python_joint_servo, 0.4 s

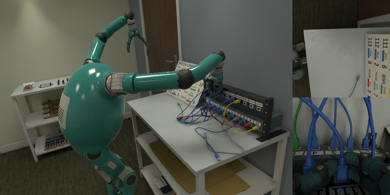R joints 87 76 -51 68 97 -91 -72, 597 -408 959, 12 18 -98, 7 98 19, 7, tips 0 -12 145, 12 11 146, -12 13 147. L joints 147 71 -80 92 -64 111 40, 456 206 1234, 18 5 -98, 95 -27 15, 126, tips 0 75 145, 12 -74 147, -12 -74 147. Torso joints 423. Base. Camera -367 -1172 1413, 49 80 -35, 82 -56 -11
right.servo_j([1.526, 1.326, -0.892, 1.189, 1.688, -1.583, -1.257])
right.gripper.move(0.007)
right.move_thumb(0.000, -0.012, 0.145)
right.move_index(0.012, 0.011, 0.146)
right.move_middle(-0.012, 0.013, 0.147)
left.servo_j([2.558, 1.245, -1.398, 1.598, -1.114, 1.930, 0.698])
left.gripper.move(0.126)
left.move_thumb(0.000, 0.075, 0.145)
left.move_index(0.012, -0.074, 0.147)
left.move_middle(-0.012, -0.074, 0.147)
torso.move(0.423)
base.move(0.000, 0.000, 0.000)

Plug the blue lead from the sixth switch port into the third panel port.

right.servo_j([1.527, 1.325, -0.891, 1.185, 1.686, -1.580, -1.261])
right.gripper.move(0.026)
right.move_thumb(0.000, -0.022, 0.146)
right.move_index(0.012, 0.020, 0.147)
right.move_middle(-0.012, 0.020, 0.147)
left.servo_j([2.558, 1.243, -1.399, 1.598, -1.114, 1.930, 0.699])
